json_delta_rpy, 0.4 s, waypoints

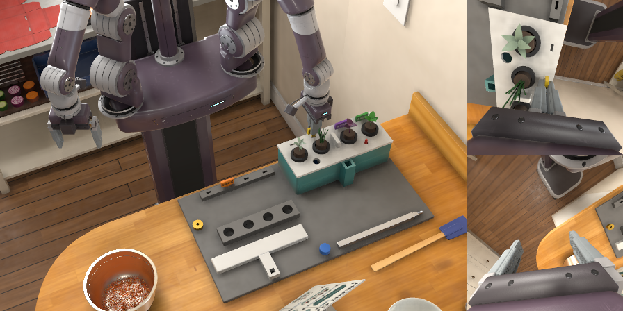R 182 -334 261, 0 0 -100, 42 91 0, 94. L 310 303 142, 0 1 -100, -100 -1 0, 6. Base. Camera 1378 -324 1519, -60 21 -77, 38 92 -5

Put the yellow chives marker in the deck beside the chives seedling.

{"left": {"position": {"x": 0.1, "y": -0.4, "z": -9.9}, "rotation": {"roll": 0.0, "pitch": -0.1, "yaw": 0.0}, "grip": 0.00}, "base": {"forward": 0.0, "left": -0.1, "turn_left": 0.0}}
